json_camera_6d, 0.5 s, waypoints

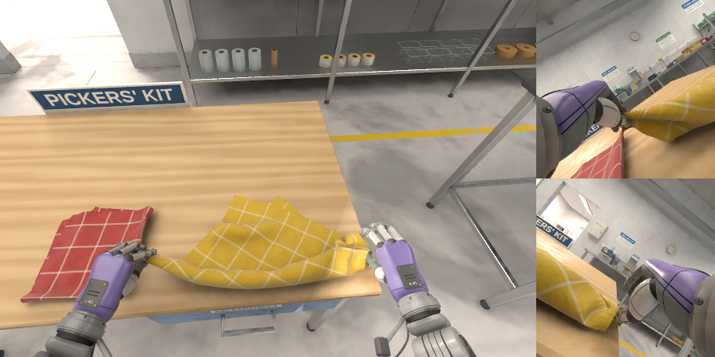R 220 146 559, -11 -12 99, -11 -99 -13, 39, tips 15 20 124, 21 73 126, 4 73 125, -13 74 121. L -247 158 518, 13 -12 99, -13 98 13, 0, tips 14 -45 125, 22 -52 126, 4 -47 125, -13 -47 122. Base. Head -5 52. Camera 1383, 0 -62 -79
{"right": {"position": [0.220, 0.146, 0.559], "rotation": [-0.988, 0.124, -0.096, -0.111, -0.985, -0.130], "gripper": 0.039, "thumb": [0.015, 0.020, 0.124], "index": [0.021, 0.073, 0.126], "middle": [0.004, 0.073, 0.125], "ring": [-0.013, 0.074, 0.121]}, "left": {"position": [-0.247, 0.158, 0.518], "rotation": [0.983, 0.150, -0.109, -0.135, 0.982, 0.132], "gripper": 0.000, "thumb": [0.014, -0.045, 0.125], "index": [0.022, -0.052, 0.126], "middle": [0.004, -0.047, 0.125], "ring": [-0.013, -0.047, 0.122]}, "base": [0.000, 0.000, 0.000], "head": [-0.086, 0.908]}

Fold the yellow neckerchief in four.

{"right": {"position": [0.240, 0.135, 0.531], "rotation": [-0.979, 0.162, -0.120, -0.152, -0.984, -0.093], "gripper": 0.039, "thumb": [0.015, 0.020, 0.124], "index": [0.021, 0.073, 0.126], "middle": [0.004, 0.073, 0.125], "ring": [-0.013, 0.074, 0.121]}, "left": {"position": [-0.247, 0.158, 0.518], "rotation": [0.983, 0.149, -0.109, -0.135, 0.982, 0.132], "gripper": 0.001, "thumb": [0.020, -0.087, 0.101], "index": [0.018, -0.024, 0.112], "middle": [0.005, -0.035, 0.118], "ring": [-0.013, -0.047, 0.122]}, "base": [0.000, 0.000, 0.000], "head": [-0.089, 0.906]}
